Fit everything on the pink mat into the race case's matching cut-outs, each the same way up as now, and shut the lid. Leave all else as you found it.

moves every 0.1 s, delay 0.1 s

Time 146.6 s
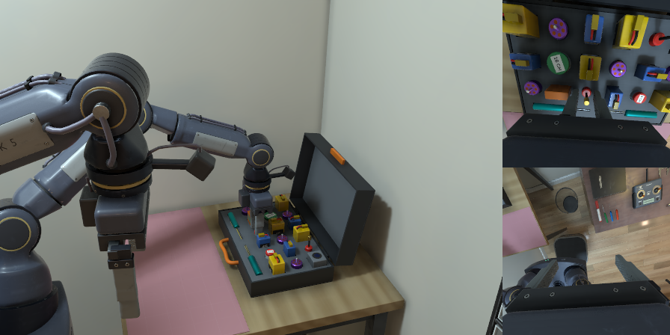C528 R466606375500600500512500401110e393575372 L505701540500600500529500404028e433617525

L515448502504500485540
L526447504507500478540
L535451505508500474540
L541453506509500471540
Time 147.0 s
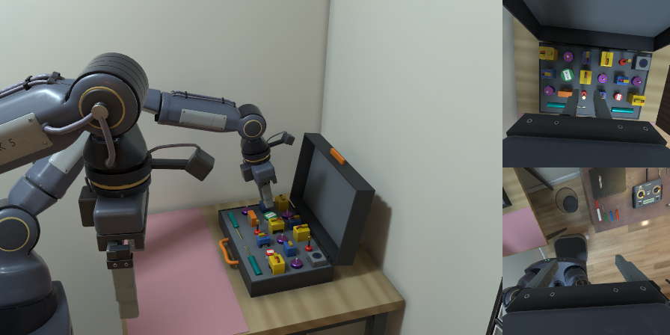C528 R466606374500600500512500401110e393575372 L514680541525597507529500404028e426606523

L542456507509500471540
L543457507509500470540
L545457507509500470539
L546457507509500471500
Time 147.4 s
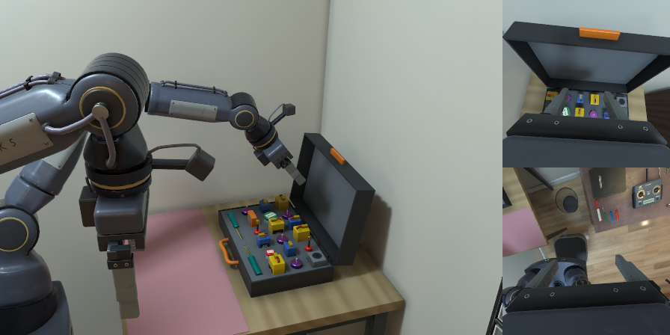C528 R466606374500600500512500401110e393575372 L532662544562576518529500404068e420600520

L545459506508500474500
L537467505506500480500
L527476504504500486500
L514487502
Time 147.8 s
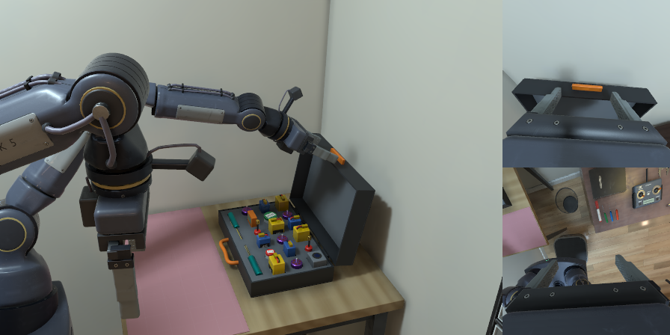C528 R466606374500600500512500401110e393575372 L551646547584549525529500404095e426602517

L504495501
hold
hold
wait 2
L504507501
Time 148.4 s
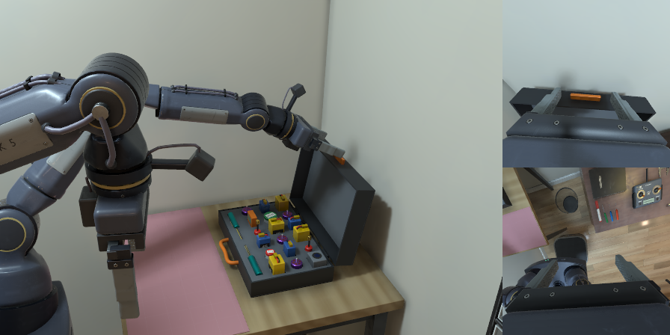C528 R466606374500600500512500401110e393575372 L552644547584547525529500404095e426603517

L508513503
L510515503
L507511502500500499470
L503507501
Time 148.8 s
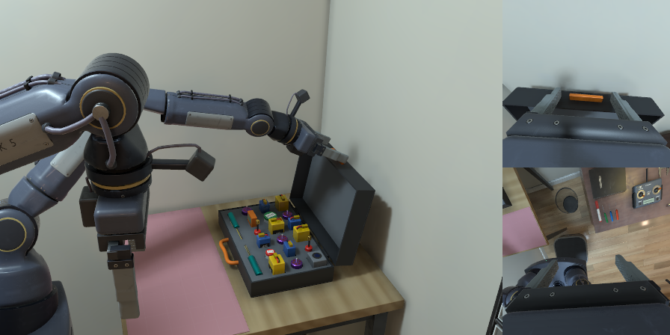C528 R466606374500600500512500401110e393575372 L555649548584548525529500404095e430606518

L500505500
hold
L499500499
hold
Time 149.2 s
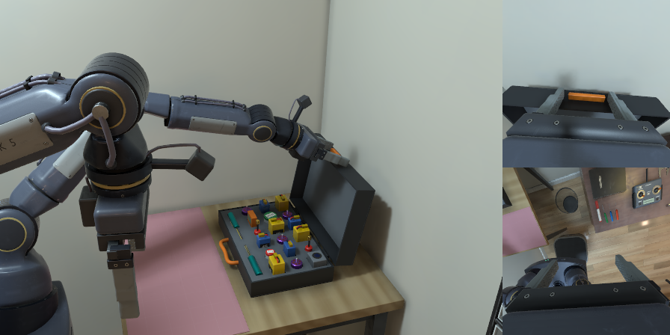C528 R466606374500600500512500401110e393575372 L556652548585547525529499404077e431608518

hold
hold
L499499500500500500493
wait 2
L492497498500500502500
L485496496499500503500
L475495493499500506500
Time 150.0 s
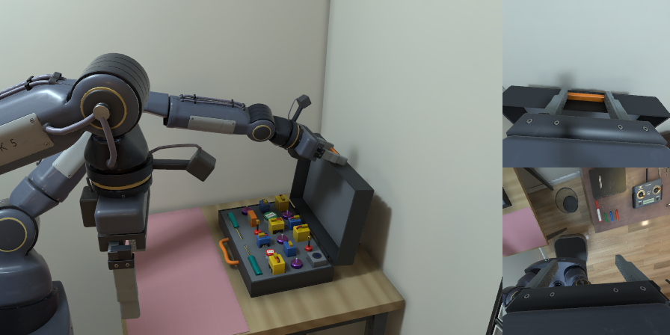C528 R467606374500600500512500401110e393575372 L555651548584548525528500404070e430607518

L466495491498499508500
L458497488497500510500e471478502
L452500486496500512504
L449505485496500513500
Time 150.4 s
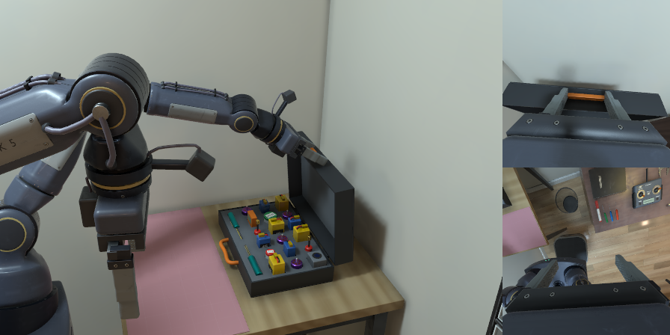C528 R466606374500600500512500401110e393575372 L538650543577560523528500404070e417596518

L449510485496500513500
L451515486496500513500
L452519486496500513500
L454524486496500513500
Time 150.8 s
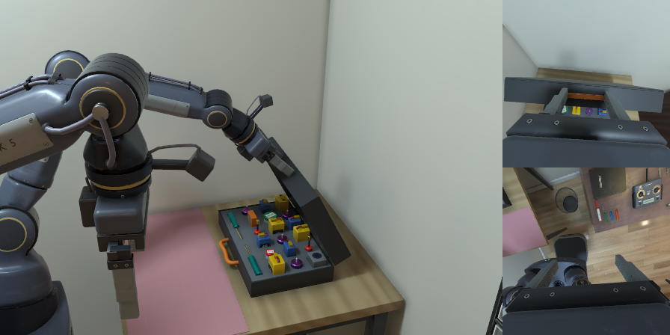C528 R466606374500600500512500401110e393575372 L520655537566572520529500404070e408590516

L456528487496500513500
L460532488496500513500
L462536489496500513500
L467538490496500512500
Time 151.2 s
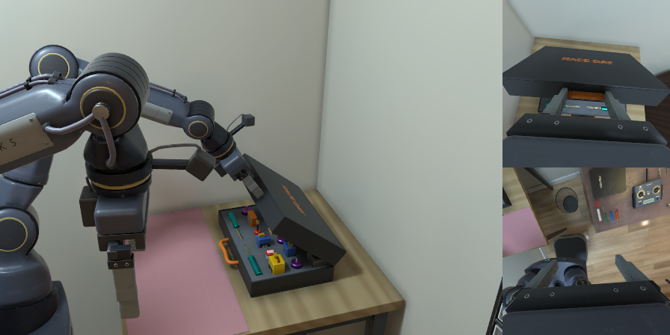C528 R466606374500600500512500401110e393575372 L501670531550585515529500404070e400587515

L471539491496500512500
L477538493496500512500
L482537495497500511500
L487533496497500509500
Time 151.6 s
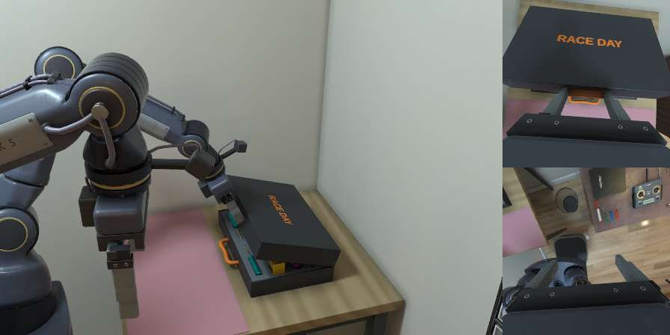C528 R466606374500600500512500401110e393575372 L491684529538592511529500404070e402588516

L491527497498500507500
L494520498498500506500
L496514499499500504500
L498508499499500502500
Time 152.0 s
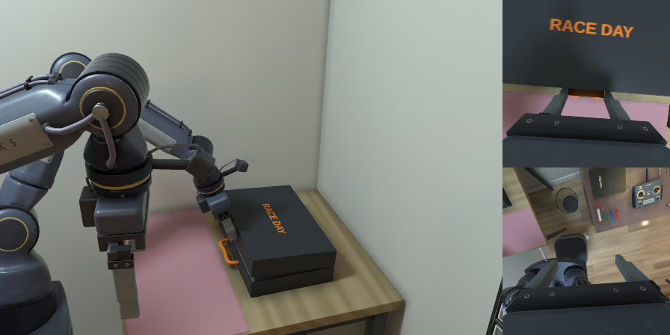C528 R466606374500600500512500401110e393575372 L488695528529595509529500404070e408592518

L498506499499500502500
L499503500
L499502500500500501500
L499501500
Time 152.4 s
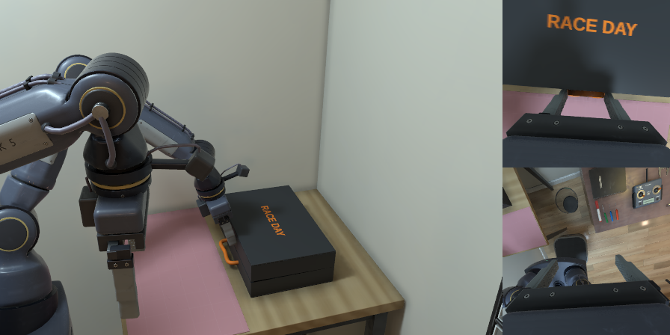C528 R466606374500600500512500401110e393575372 L488698528527596508529500404070e410593519

L499501500500500501500
L499501500
L499501500
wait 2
L500500500500500500540
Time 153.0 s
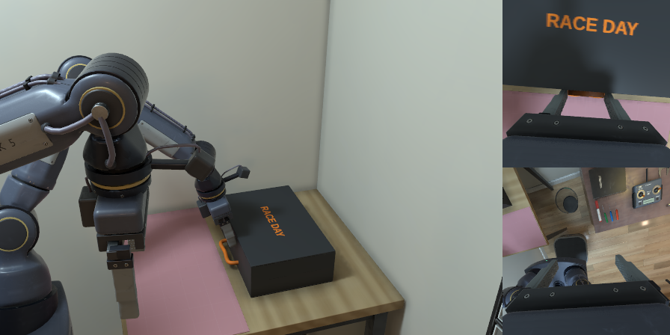C528 R466606374500600500512500401110e393575372 L488699528526596508529500404070e411593519

hold
L500499500
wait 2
L498497498
L490485497
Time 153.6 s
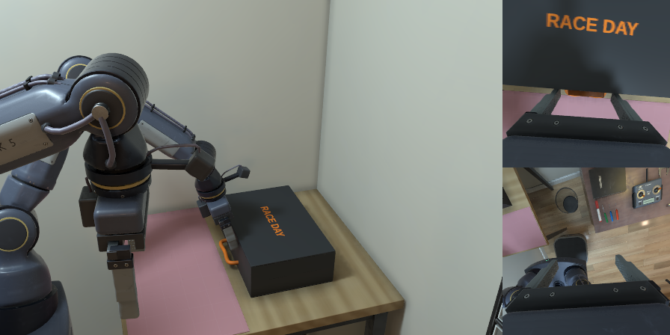C528 R466606374500600500512500401110e393575372 L488699528526596508529500404104e411593519

L481470494
L473456492
L470451490
L473456491
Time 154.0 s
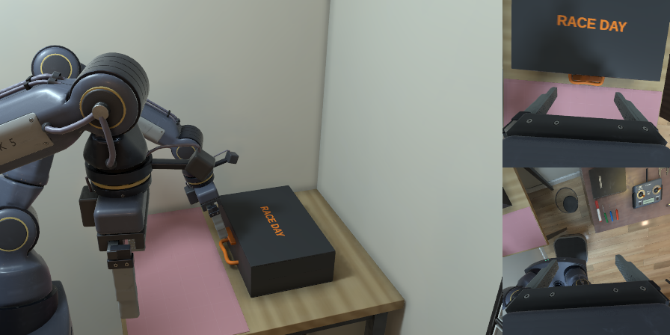C528 R466606374500600500512500401110e393575372 L479685525526596508529500404110e401587516

L479468493
L488482496
hold
hold
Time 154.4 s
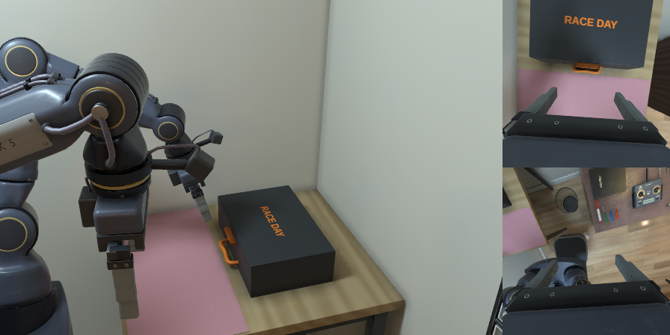C528 R466606374500600500512500401110e393575372 L472674523526596508529500404110e387582512

hold
hold
hold
hold
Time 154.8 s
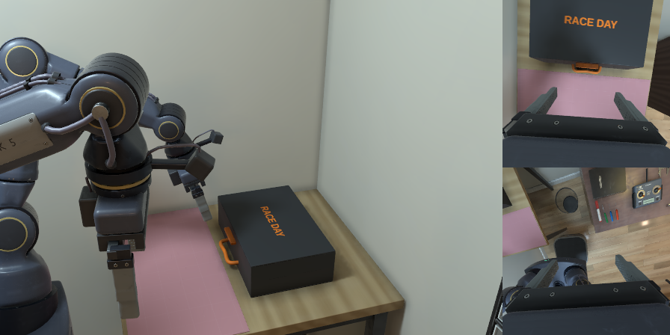C528 R466606374500600500512500401110e393575372 L472674523526596508529500404110e387582512

hold
hold
hold
hold
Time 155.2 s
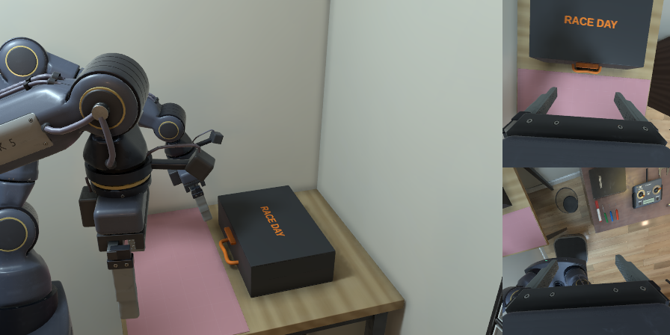C528 R466606374500600500512500401110e393575372 L472674523526596508529500404110e387582512

done
